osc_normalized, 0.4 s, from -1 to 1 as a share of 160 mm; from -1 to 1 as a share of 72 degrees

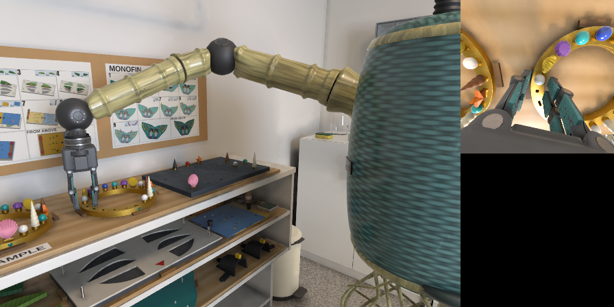R 877 -12 868, 0 0 -100, -76 -65 0, 34. Base. Camera 332 661 1162, 19 -96 -21, -98 -20 0

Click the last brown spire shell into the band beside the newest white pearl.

[-0.011, -0.025, 0.135, 0.000, 0.000, 0.000, 0.40, 0.000, 0.000, 0.000]
